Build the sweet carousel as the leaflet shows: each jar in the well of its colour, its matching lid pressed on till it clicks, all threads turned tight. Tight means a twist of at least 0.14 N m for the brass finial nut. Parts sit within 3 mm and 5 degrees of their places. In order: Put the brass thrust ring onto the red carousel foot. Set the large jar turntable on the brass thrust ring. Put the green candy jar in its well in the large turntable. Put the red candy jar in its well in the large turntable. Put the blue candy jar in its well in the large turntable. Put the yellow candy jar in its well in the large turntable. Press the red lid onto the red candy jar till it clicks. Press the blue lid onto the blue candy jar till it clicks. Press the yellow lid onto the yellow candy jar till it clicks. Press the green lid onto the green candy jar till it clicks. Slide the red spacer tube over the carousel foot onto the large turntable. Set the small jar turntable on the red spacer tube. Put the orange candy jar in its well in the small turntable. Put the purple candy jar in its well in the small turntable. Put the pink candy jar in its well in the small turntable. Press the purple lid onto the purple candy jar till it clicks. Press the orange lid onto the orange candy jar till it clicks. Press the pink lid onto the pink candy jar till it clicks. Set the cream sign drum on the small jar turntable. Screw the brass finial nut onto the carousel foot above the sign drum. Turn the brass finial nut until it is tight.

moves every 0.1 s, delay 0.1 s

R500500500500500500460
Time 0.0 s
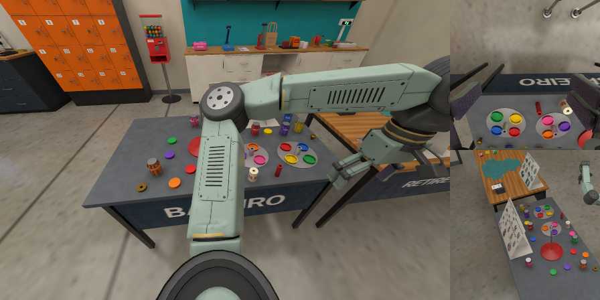C542 R587581307500600500401500489120e502542327

R490501504501499500460
R475502509502499500460
R460503515503498500460
R451505519504498501460
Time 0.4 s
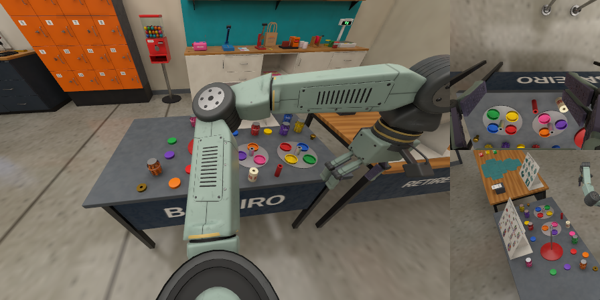C542 R581582310500600502401500488106e497542327

R447506521505497501460
R446506521505497501465
R446505521505497501500
R447506520504497502500e448508484
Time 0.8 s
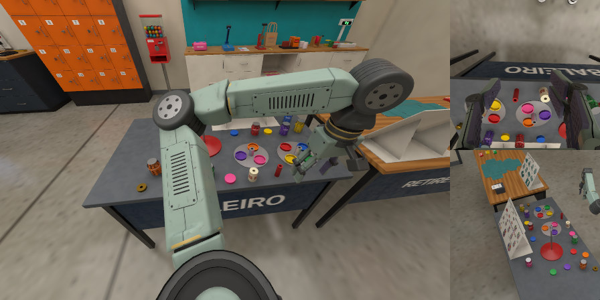C542 R559584318500600509401501484070e476545325

R447506520504497502500e447498474
R446506520505497502500e448499470
R446506520505497502500e450504469
R446506520505497502500e453501464
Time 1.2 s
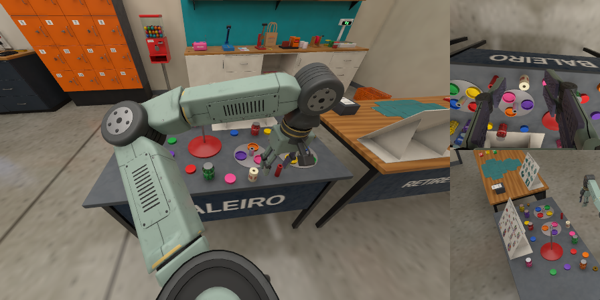C542 R537586326497599516402501480058e453547316

R447507519504497502500e456503462
R447507518505497502500e458507461
R446509517505497501500e461504455
R446510515505497501500e464506454
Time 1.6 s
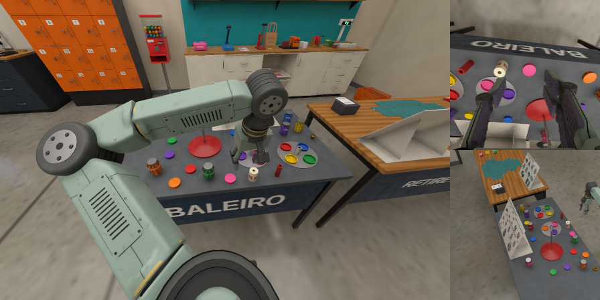C542 R515589334495597522403501476058e435550301

R445512512504497502500
R446513511504497502500
R445515510505497502500
R445516508505497502500
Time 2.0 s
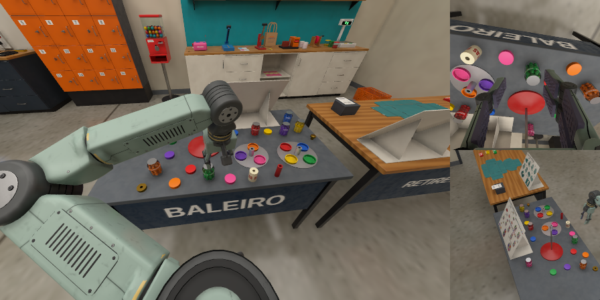C542 R492595339492596528404500472058e421555283

R446517505505497502500
R446519504504498502500
R445520503504497502500
R446520503504497502500
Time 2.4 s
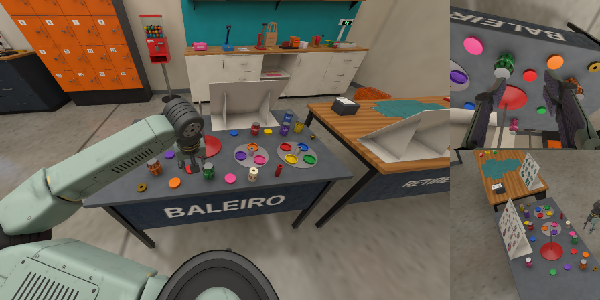C542 R469602341489594533405500469058e412567264

R446519502505497502500
R447519502505497502500
R446520502505497502500
R446520502504497502500e501524467
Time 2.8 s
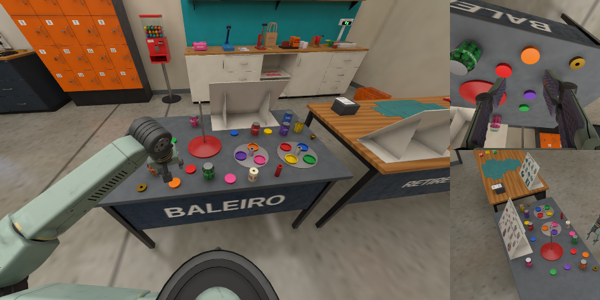C542 R447610342486591539406500465058e409577247

R447520502504497502500e503523472
R446522502504497502500e504523474
R448523502504497502500
R448526502505497502500
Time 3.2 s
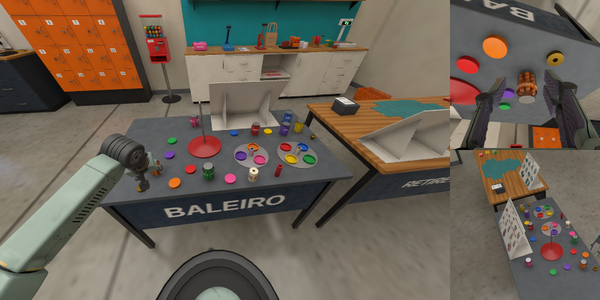C542 R425619343482589543408500462058e410587234

R457526502504498502500
R468527501503499502500
R482520502
R493509501
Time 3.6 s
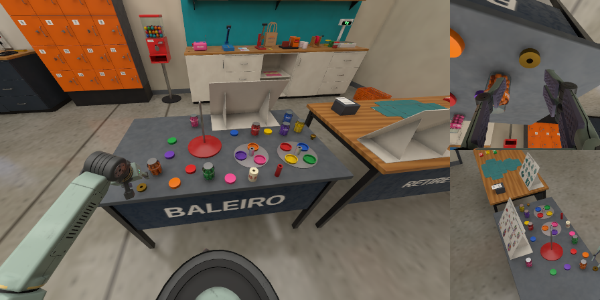C542 R409630343479586547409500460058e412594227

R499502501500499500500
hold
hold
R500502500
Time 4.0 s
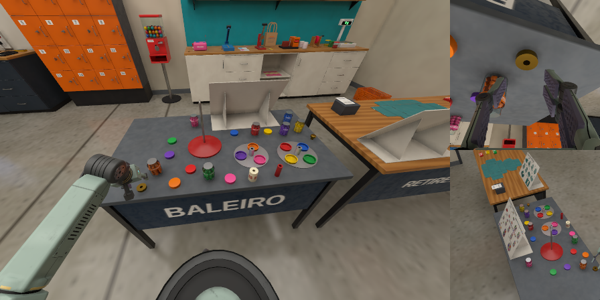C542 R408631344479586547409500459058e413596227

R498512502
R496522503e503515500
R497526503
R499521501501500500460
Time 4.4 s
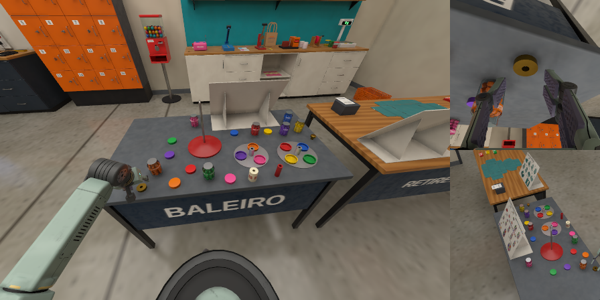C542 R407637344479586547409500459058e413598227

R500513500500500501460
R500505500500500500460
R500501500500500500460
R500500500500500500460
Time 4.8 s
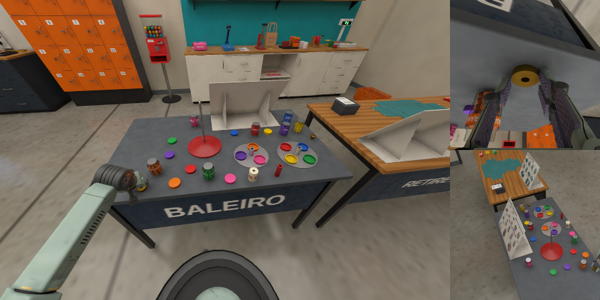C542 R407641345479586547409500459042e414602226

R500500500500500500490
R500500500500500500490
R500500500500500500490
R500498500
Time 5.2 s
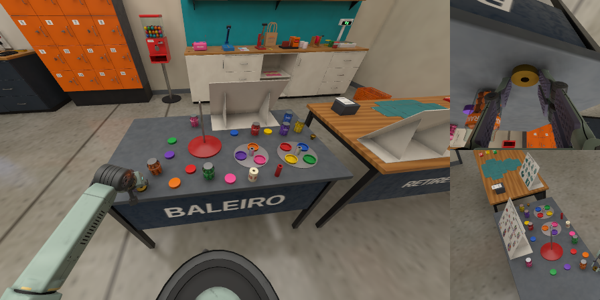C542 R407641345479586547409500459041e414602226

R501484500
R502468502
R507455508e493478514
R513452514
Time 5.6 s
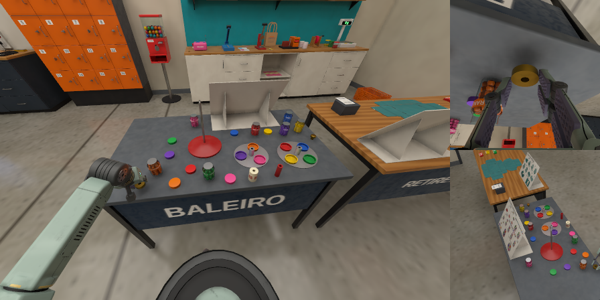C542 R407633345479586547409500459041e413598227

R520455522
R526459529
R530464534
R531466535
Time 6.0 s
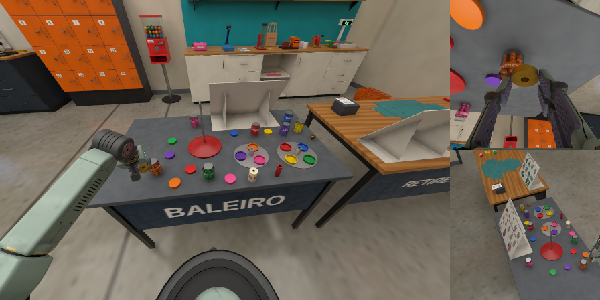C542 R416616355479586547409500459041e410588239

R532467534
R531468534
R532468535e508478547
R532468535
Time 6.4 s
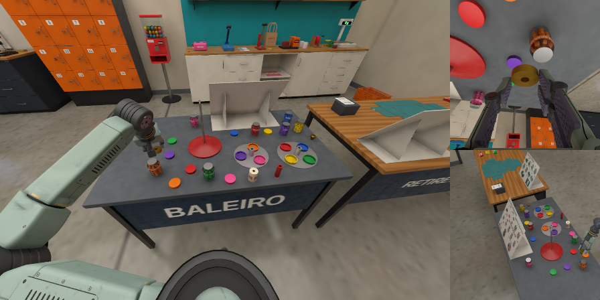C542 R429602369479586547409500459041e410577257

R531468534
R531467534
R531468534
R531468534
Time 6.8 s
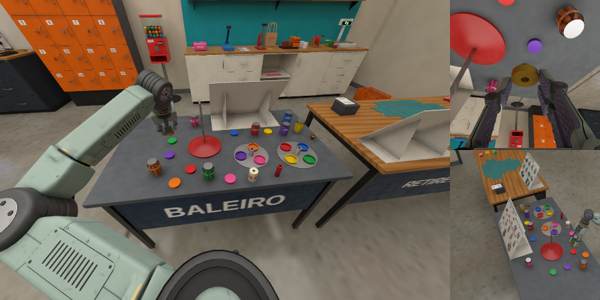C542 R442589383479586547409500459041e416567276

R531468533
R531467534
R531468534
R531468534
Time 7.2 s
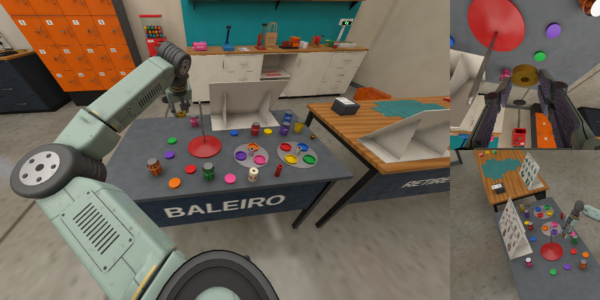C542 R455575397479586546409500459041e426556293

R532468535e539482536
R531471534
R526484528
R520495522
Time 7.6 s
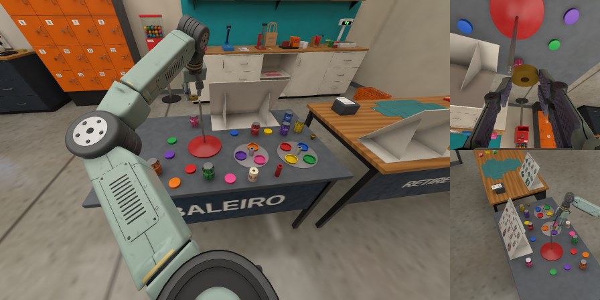C542 R468563411479586546409500459041e442548308

R510502512
R503501505
hold
hold
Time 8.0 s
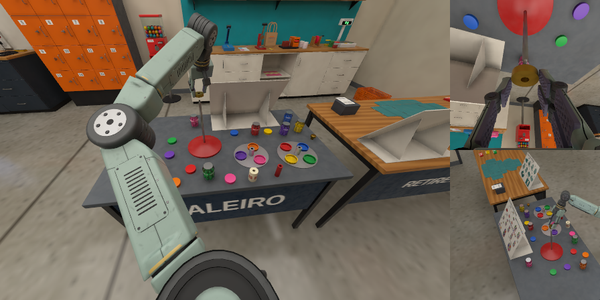C542 R472563416479586547409500459041e449547313

R500505501
R499509502
R498512502
R499512502
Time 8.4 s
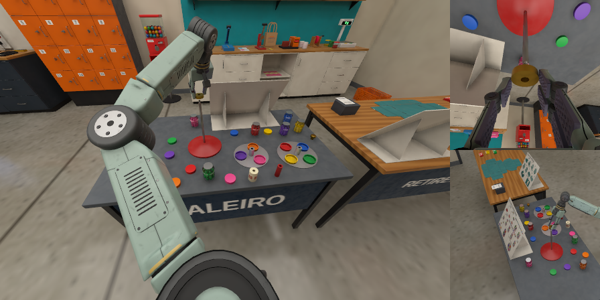C542 R471566417479586547409500459041e448548313

R500514501
R500516501
R499518500
R499520500
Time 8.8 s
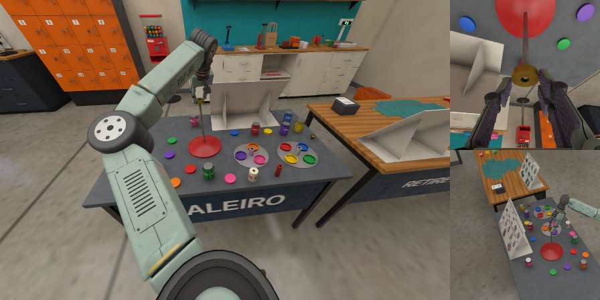C542 R471572417479586547409500459041e447551313

R500532500
R500544500
R500552500e488529499
R500555500
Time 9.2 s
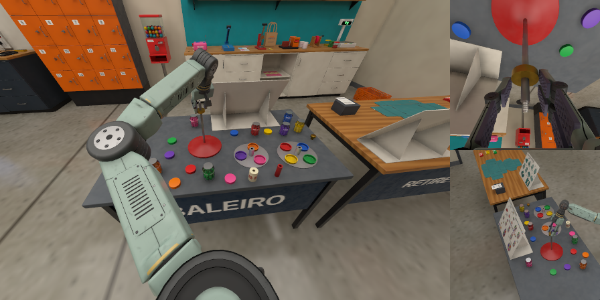C542 R471587417479586547409500459041e443557312

R500556500
R500556500
R500555500
R500555500e495529499
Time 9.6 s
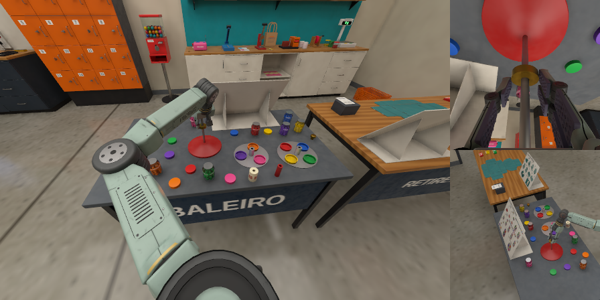C542 R471609417479586547409500459041e439569311

R500552500e496529498
R500545499
R500532499
R500519500
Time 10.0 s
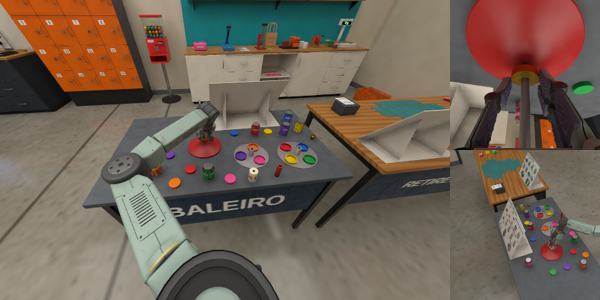C542 R471630417479586547409500459041e438580311

R500507500
hold
hold
R500501500500500500515
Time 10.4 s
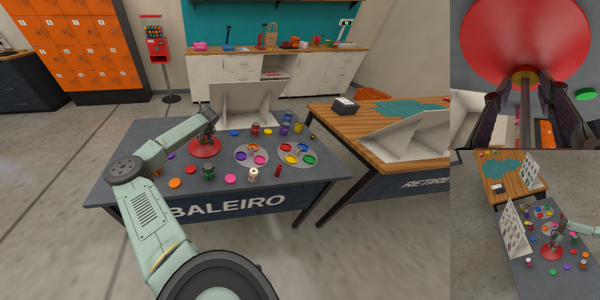C542 R471633417479586547409500459041e437583311

hold
hold
hold
hold
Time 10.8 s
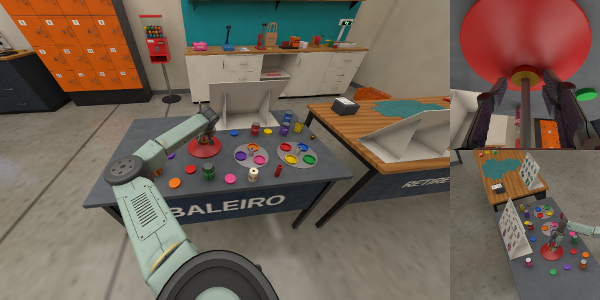C542 R471634417479586547409500459056e438583311

hold
R501497499
R503485492
R508472485500500500486
R517462479
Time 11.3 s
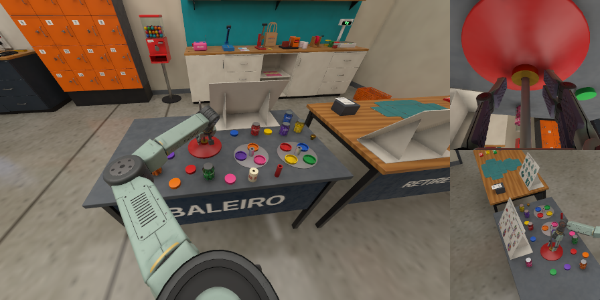C543 R472632416479586547409500459056e437582310

R527462479500501500500
R541474483500503500500e508488507
R551487490499504500500e518494516
R558497495499504500500e525498522
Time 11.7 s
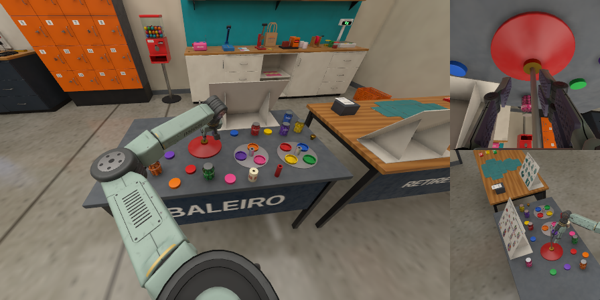C542 R482617408480585548408500460042e437574310

R559499496500504500500
R560501496500504500500
R558502497500504500500
R557501498500504500500
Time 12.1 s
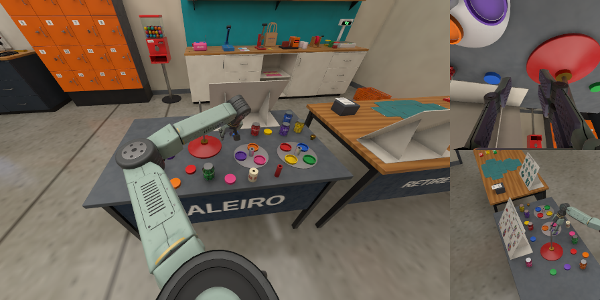C542 R506617406482586549406500466042e448573319

R557501497500504500500e536500520
R559501496500505500500e538502519
R558501497500504499500e539501517
R558501497500504499500e542499516
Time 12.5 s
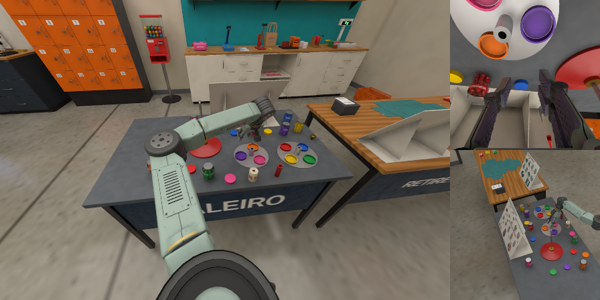C542 R529617405485586549404499471042e462572327

R559501497500504500500e544499514
R559501497500505500500e545500512
R558501497500505500500e545500509
R558501497501505500500e546502507
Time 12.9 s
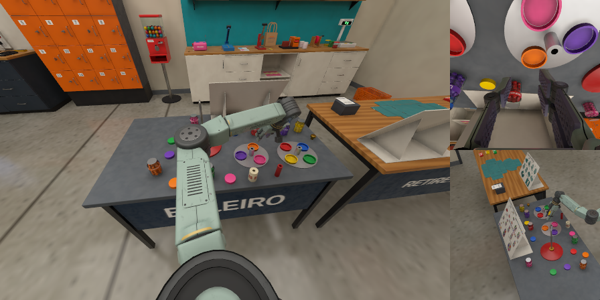C542 R553618404488586550403500477042e480572333

R559501497501504500500
R558501497500504499500
R558501496500504499500
R556503497501504500500
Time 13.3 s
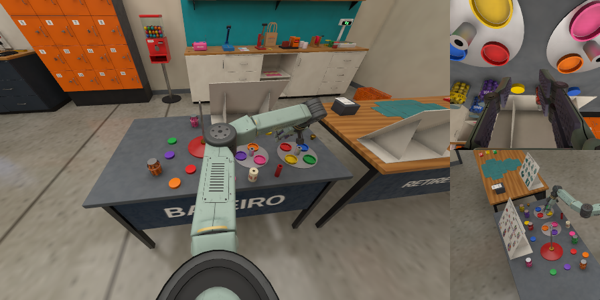C542 R578618403491586550402500483042e501572335

R554506497501504500500
R542514498501504500500
R529519499
R513515500
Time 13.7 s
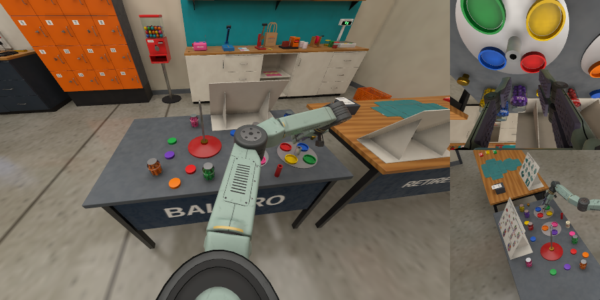C542 R599621402493586551401499488042e521573333

R504506500500501499500
hold
hold
R500509501
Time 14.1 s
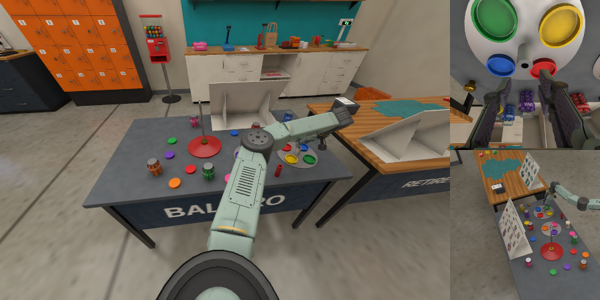C542 R603625402494586551401500489042e524575332

R500519501
R500527501
R500528500
R500522500e499515499
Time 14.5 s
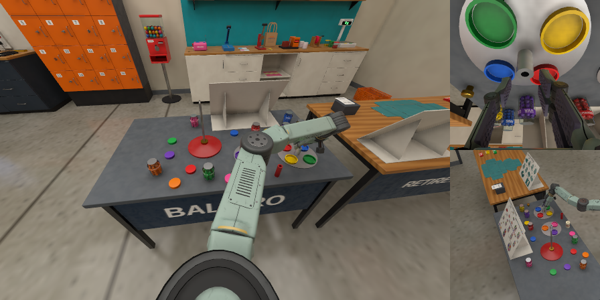C542 R603631402494586551401500489042e524578332

R500516499500500500460
R500509500500500500460
R500505500500500500460
hold
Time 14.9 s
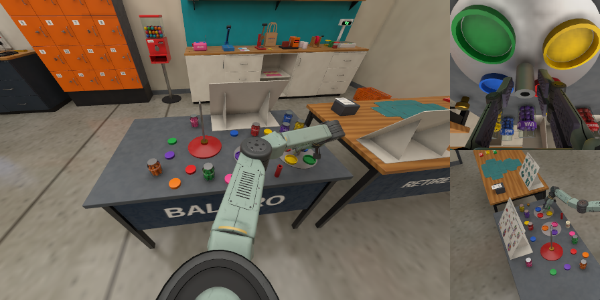C542 R603639402494586551401500489035e524583332

hold
hold
hold
hold
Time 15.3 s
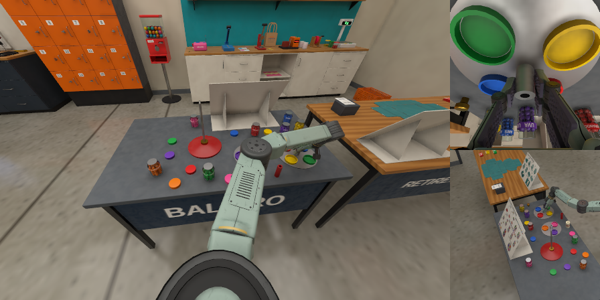C542 R603639402494586551401500489028e524583332

R499498500
R496485501
R490470502500499500500
R479457503500498499500
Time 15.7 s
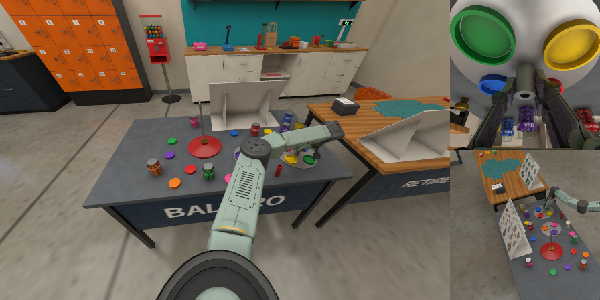C543 R602638402494586551401500489027e523582332

R468455502500497499500
R460457505500497500500
R458459505500497500500
R456461505500497500500
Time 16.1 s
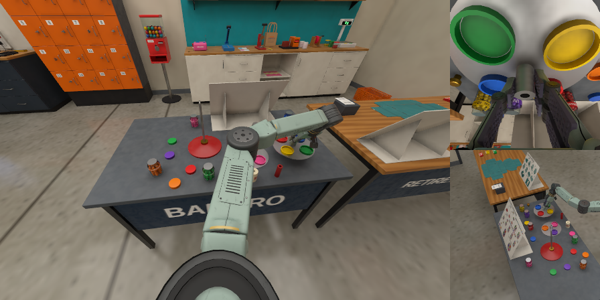C543 R591621403493586551401501486027e512574334

R456463505500497501500
R455463506500497501500e467485498
R456464505500497500500
R456464505500496500500
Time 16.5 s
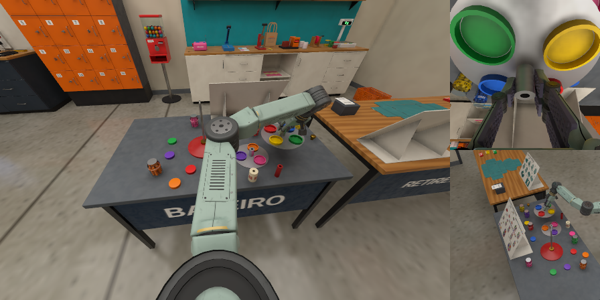C542 R573606405491586550402500483027e498566335

R455462505501496500500
R456463505500497500500
R456465505500497500500
R456464506500497500500
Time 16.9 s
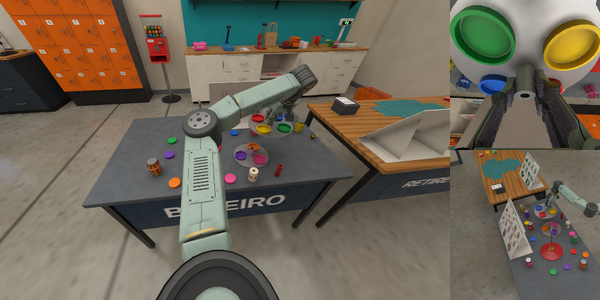C542 R554591407489586550402501478027e485559332

R456463505500497501500e478486491
R455463505500496501500
R456464505501496500500
R457465505501497500500
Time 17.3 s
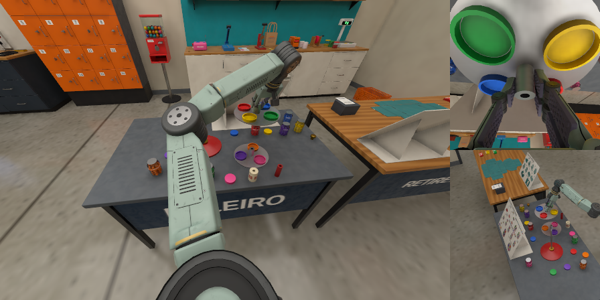C542 R536577409487586549404500474027e475553328

R454465505500497500500
R454468505500497500500
R452471506500496500500
R450475506501496501500
